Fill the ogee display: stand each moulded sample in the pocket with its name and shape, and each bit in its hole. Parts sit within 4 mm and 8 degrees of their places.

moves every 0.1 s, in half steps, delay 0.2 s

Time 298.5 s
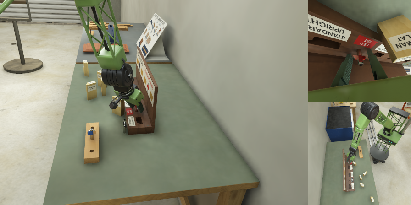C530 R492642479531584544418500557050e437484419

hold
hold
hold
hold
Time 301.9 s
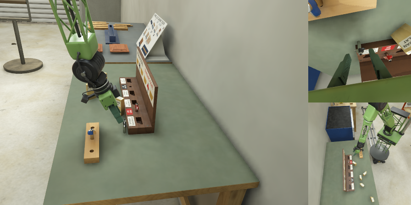C530 R478637446540591511474500596050e425470412

R516536503500502498500
R512522503500502498477
R506508502500500500500
R502498500
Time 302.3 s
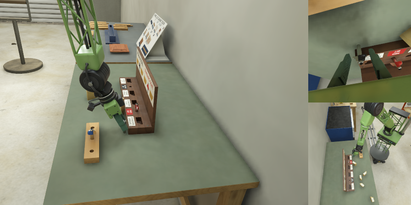C530 R481645447541590510476500597046e431477417

hold
hold
hold
R500486500
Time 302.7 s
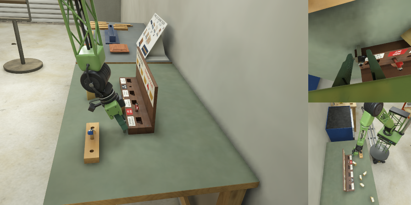C530 R482645447541591510476500597037e431477417

R500470500
R500448504
R499434508
R499430514
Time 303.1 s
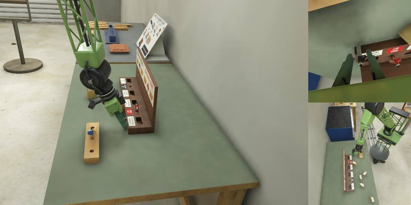C530 R482639447541591511475500597037e428473414

R498438520
R498448530
R499452536
R498456546
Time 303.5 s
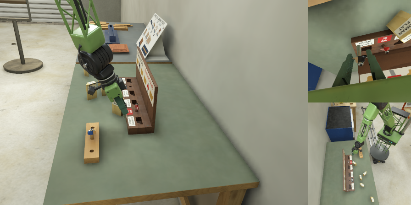C530 R481624453541591510476500597037e419465409

R499462558
R496468578500502500500
R497474594
R496484606500502500500
